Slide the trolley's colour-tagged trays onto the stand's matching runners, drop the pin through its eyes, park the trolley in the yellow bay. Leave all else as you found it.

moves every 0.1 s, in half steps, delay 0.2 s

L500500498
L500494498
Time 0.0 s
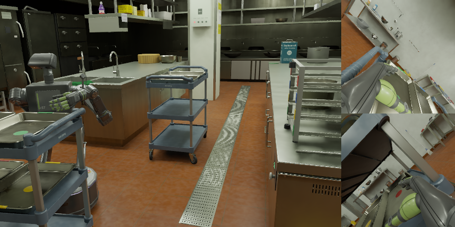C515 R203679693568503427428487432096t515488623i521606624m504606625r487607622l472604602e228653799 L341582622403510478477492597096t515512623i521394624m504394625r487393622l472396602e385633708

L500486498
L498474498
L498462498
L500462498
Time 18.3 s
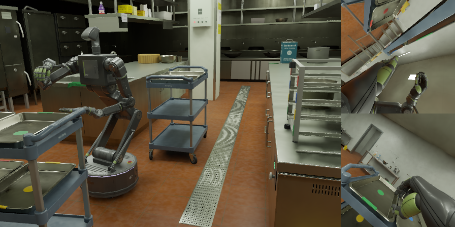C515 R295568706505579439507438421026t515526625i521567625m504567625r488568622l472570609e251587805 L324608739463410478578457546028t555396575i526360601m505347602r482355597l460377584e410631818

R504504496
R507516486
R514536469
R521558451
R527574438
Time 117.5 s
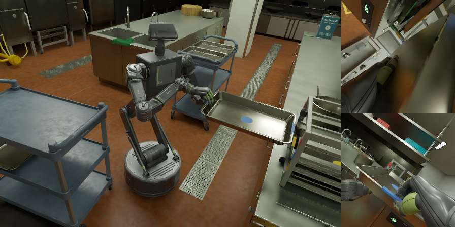C534 R575680559561578485575437479000t516540622i521553624m504549624r487548621l472550609e475678517 L619676545510411456482455587030t556397574i527356596m504346601r482355595l460376584e570726651

Lt496500501
R500498500 L500490498t497500501r500501503
R503498497 L503490497t496499501m500504504r500501503
R505496497 L505488495t496499501
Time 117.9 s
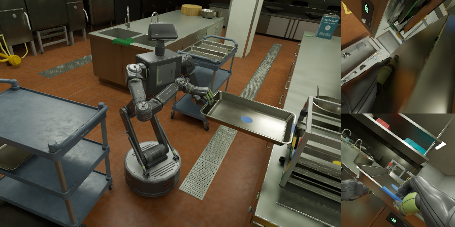C534 R574680559561578485575437479000t516540622i521553624m504549624r487548621l472550609e475678517 L619676545510411455482454587031t557397574i527356596m504346601r482354595l460376584e570726651

R505496497 L507488494
R505496497e501490498 L507488494m501504505r500502502
R505498497e501490498 L505488495t497499501i501502502r501502502
R505498497 L505490495
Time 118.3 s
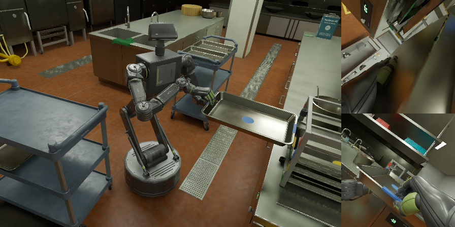C534 R576680557561578485575437479000t516540622i521553624m504549624r487548621l472550609e475678517 L621676544509411455482454587030t553396574i526356596m503346601r482354597l460376584e571725650

R505498497 L505490497t496499501r501501500
R505498497 L507490496t498500501i501503503
R506500499 L507490496
R506500499 L505490495r500502501
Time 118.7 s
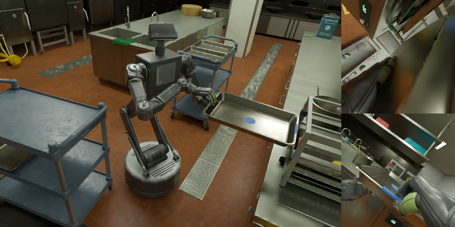C534 R578680556561578485575437479000t516540622i521552624m504549624r487548621l472550609e476676517 L623676543509411455482454587029t551395574i526356596m504346602r483355597l460376584e572725648

R505498497 L505490495m502504504
R503498497 L503490497
Li501503504m501504504r500501502
hold
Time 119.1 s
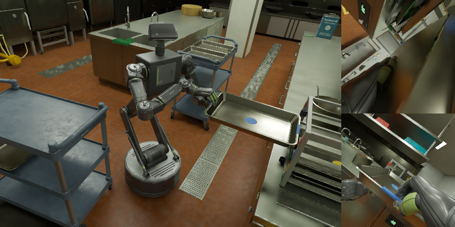C534 R580680555561578485575437479000t516540622i521552624m504549624r487548621l472550609e477676517 L625676541509411455482454587028t551395575i527356596m504347602r483356597l460376584e573724647

Lt499500500r499501502
Li501503503r499501502
R500500500 L501490498t499500500i501502502r499502503
R505500497 L507490494t499500500r499501502
R516502492 L518490489497500497500t499500500i500503503r500500501
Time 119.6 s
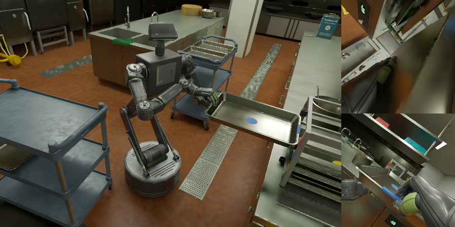C534 R580680555561578485575437479000t516540622i521552624m504549624r487548621l472550609e477676517 L625676541509411455482454587028t551395575i527356597m504347602r483356597l460376584e573724647

R529502484500500500500 L531492482
R538502480 L538494478495500497500r500500499
R542502477 L540494478r500501500
R536502479e517490504 L527502483
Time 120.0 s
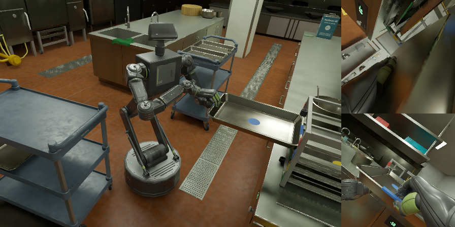C534 R585680553561578485575437479000t516540622i521553624m504549624r487548621l472550609e478677518 L629676539509411455482454587028t549394574i527357597m504347602r482355597l460376584e575722643

R527504483e516492504 L509512494
R527504485e516496506 L485522506
R532502481e518496508 L464532520t503500500i499502503
R545502474500502500500t500531484m502483488r501499500e528494512 L446540530t504501500i499500501r499498497
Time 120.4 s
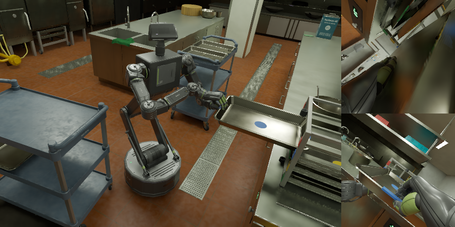C534 R593682548561578485575437479000t516539622i521552624m504549624r487548621l472550609e482676519 L636678535508410456482456588027t549395574i528357597m506347602r483356599l460376584e576719636

R560498466500504500500e537490515 L432540540t505501500i499498498m499498498r500497496
R569496462500504502500e546482519 L422536549t504501500m499497497
R572496459500504502500e551478524 L416534552498498500500i500498498m499497497
R572496459499504502500e552476528 L414532553498498499500m500498498
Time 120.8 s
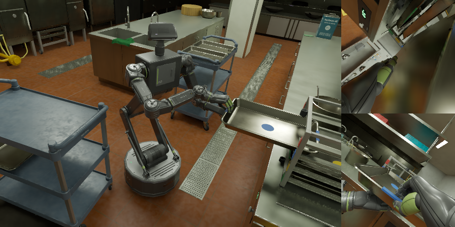C534 R603683543561577484574437478000t516539622i521552624m504549624r488548622l472550609e488675522 L625686541508410457482456588026t553395574i527358599m505350605r482358601l460376584e567726643

R570496460500504500500e556478533 L414530553t501501500
R563498463500504500500e550482535 L414532551498500499500
R548498471e543482530 L416530550t499500500
R529498482500504502500e528484522 L416530550
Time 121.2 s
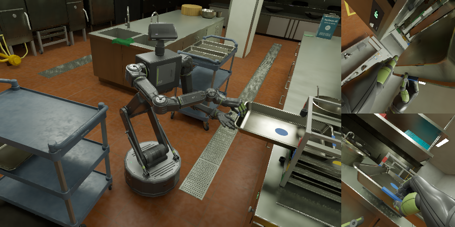C534 R620683534561578483574437476000t516539622i521552624m504549624r488548622l472550609e499671528 L607694553508410457481457588030t556396574i527356597m504347602r483358601l460376584e550733656

R512498491 L414532551498500499500t499499500
R503498497 L418530550e420490543
L421528547e431486546
L437522537e453486541
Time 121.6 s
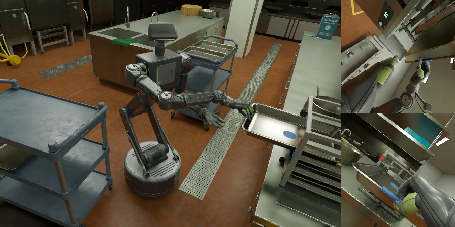C534 R628683530560578482574437475000t516539622i521552623m504549624r488548622l472550609e505668533 L590700563509410458481457588030t555396574i527356597m504346602r483358601l460376584e531734666

L459516525t501501500e472490528
L477508514498500499500e485494514
Lt501500500e495498503
L496498501
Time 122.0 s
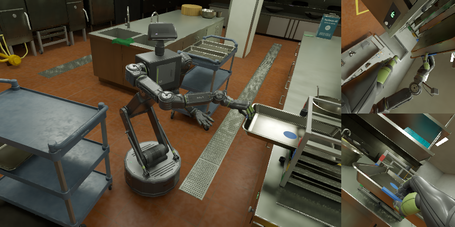C534 R628683529560578482573437474000t516539622i521552623m504549624r488548622l472550609e506668533 L575706572508409459481458589029t555396574i527356597m504346602r483358601l460376584e520731675

Lt499499500
hold
Lt499500500 B503501500
Lt501501500 B511504500
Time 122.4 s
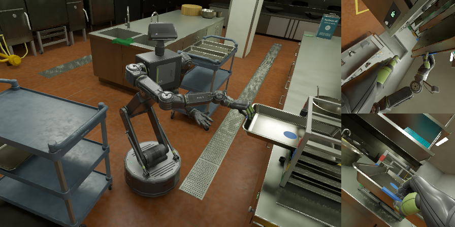C534 R628683529560578482573437474000t516539622i521552623m504549624r488548622l472550609e506668533 L574707573508409459480459589030t556396574i527356597m504346602r483358601l460376584e519731676

R500498498 Lt501500500 B522509500
Lt501500500 B533513500
Lt499500500 B542516500
L507502496 B548519500
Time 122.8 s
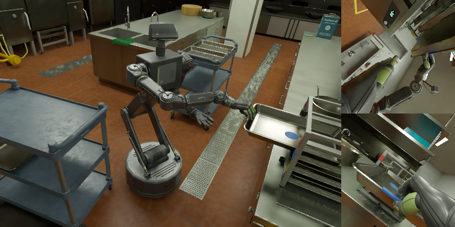C534 R631682527561577481573437474000t516539622i521552623m504549624r488548622l472550609e510668531 L577706571508409460480459589030t556396574i527356597m504346602r483358601l460376584e523731673

B553521500
B555521500
B555521499
B552521500
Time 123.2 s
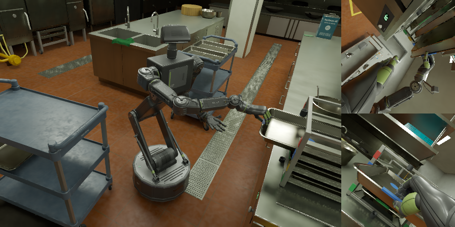C534 R648683518560578482573437474000t516539622i521552623m504549624r488548622l472550609e530668520 L594707561508409459480459589030t555396574i527356597m504346602r483358601l460376584e543731662

B547519500
B541516500
B532512500
B523509500
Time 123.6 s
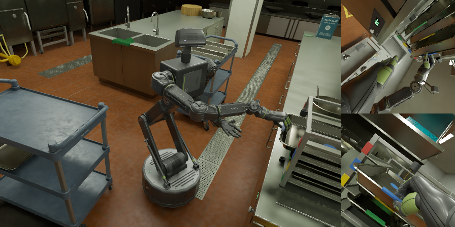C534 R674683504560578481573437474000t516539622i521551623m504549624r488548622l472550609e552668509 L619707548508409460481459589030t555396574i527356597m504346602r483358601l460376584e565731650

B512504500
hold
hold
hold
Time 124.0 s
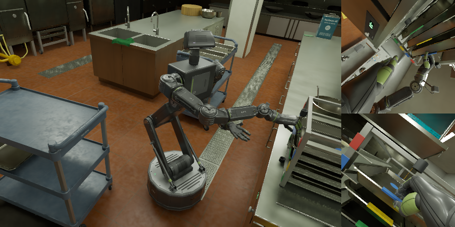C534 R683683498560578482573437474000t516539622i521551623m504549624r488548622l472550609e562668503 L629707542508409459481459589030t555396574i527356597m504346602r483358601l460376584e575731645

Rt501532484r500497499
hold
hold
hold
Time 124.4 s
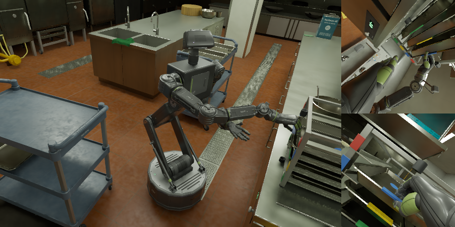C534 R683683499560577481573437474000t516539622i521551623m504549624r488548622l472550609e562668503 L628706542508409460480459589030t555396574i527356597m504346602r483358601l460376584e575731645

Rm502483489r500499499
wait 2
R506500499500498502500i498474483r501497499
R509502496500496502500
R513502493500494502500
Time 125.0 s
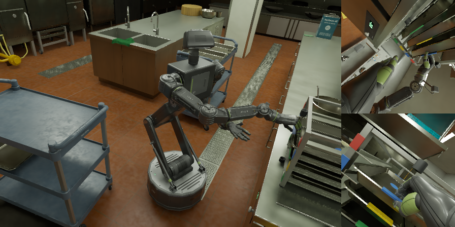C534 R683683498560578482573437474000t516539622i521551623m504549624r487548622l472550609e562668503 L629707542508409460480459589030t555396574i527356597m504346602r483358601l460376584e575731645

R513500495500492502500
R513500495500494502500r500499499
R515498494e502484501
R515500494e505484503
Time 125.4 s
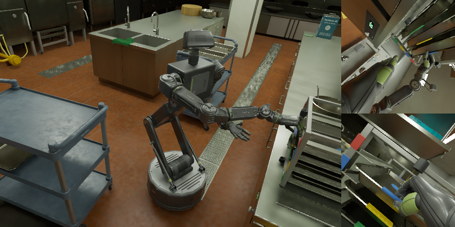C534 R685683497561578484574437478000t516538623i520552623m504548624r488547621l472550609e563667503 L629707542508409460480459589030t555396574i527356597m504346602r483358601l460376584e575731645

R513500495e502484501
R511498493e502482500
R513498493e505488503
R513500493e503490503
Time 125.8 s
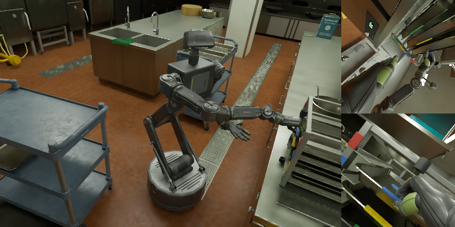C534 R687683496561577485574437478000t516538623i520552623m504548624r488547621l472550609e565664505 L629707542508409460480459589030t555396574i527356597m504346602r483358601l460376584e575731645

R513500495e503488503
R513498495e505490505
R514500497e508490506
R513502495e508494506
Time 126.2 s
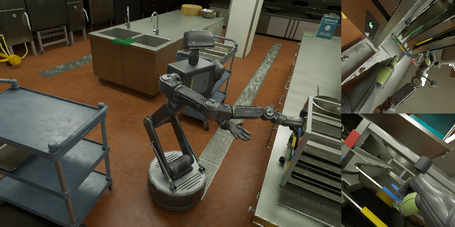C534 R689682495561577485574437478000t516538623i520552623m504548624r488547621l472550609e567662507 L629707542508409460480459589030t555396574i527356597m504346602r483358601l460376584e575731645

R513502495e508492506
R513500495e506490507
R504500499
R503502497t500534483i499476485m501486490r501496498
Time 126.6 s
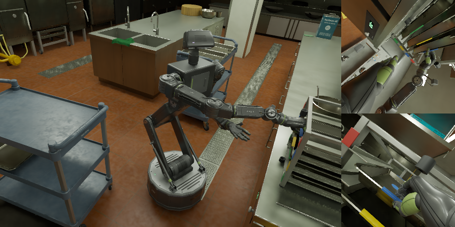C534 R691683494561578485575437478000t516538623i520551623m504548624r488547621l472550609e569661509 L628707542508409460480459589030t555396574i527356597m504346602r483357601l460376584e575731645

hold
hold
Lr500497496
hold
Rt500532484i499476485m500487491
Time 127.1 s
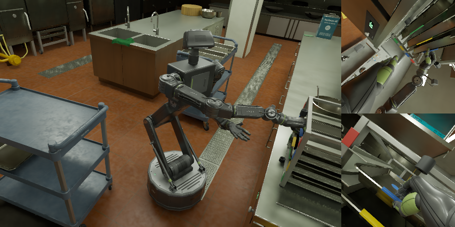C534 R691683494561578485575437478000t516538623i520551623m505548624r488546621l472550609e569661509 L629707542508409460480459589030t555396574i527356597m504346602r483357601l460376584e575731644

R503500497500500500500t499516494i500488494m500493496r500499499
Rt500499500i500501500m500501500r500501500
R506500499t500498500i500502500m500502500r500503500l500503500
R505500503t499497500i499504500m500504500r500505500l499505500
Rt499491500i500512501m500515500r500514501l499515500
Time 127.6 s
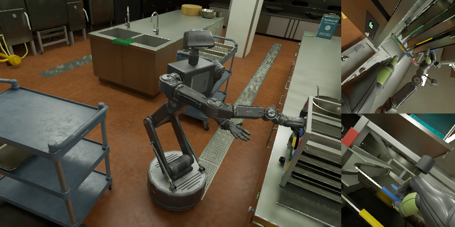C534 R691683494562577485574436478000t517536623i522552623m505548624r488547620l472550609e569661509 L629707542508409460480459589030t555396574i527356597m504346602r483357601l460376584e575731644

Rt499489501i500513502m500515501r500518501l501512500
R502502500t499492501m500513501l501512500
R500502500t499498501m499507501r499508500l501508500
R496498501i500502500r499503500l500505500
